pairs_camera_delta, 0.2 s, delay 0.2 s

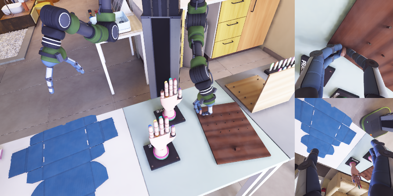R -333 -77 742, 9 70 71, 56 -63 54, 126, tips 0 -75 146, 12 74 147, -12 74 147. L 290 72 967, 2 63 77, 64 58 -50, 11, tips 0 14 145, 12 -13 146, -12 -14 146. Base. Camera 792, -10 -70 -71

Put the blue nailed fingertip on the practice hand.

R: position x=+0 y=+0 z=+0 | L: position x=-4 y=-17 z=-19 grip=-11 thumb thumb_x=+0 thumb_y=-2 thumb_z=+0 index index_x=+0 index_y=+6 index_z=+0 middle middle_x=+0 middle_y=+2 middle_z=+0 | base forward=+0 left=+0 turn_left=+0.0
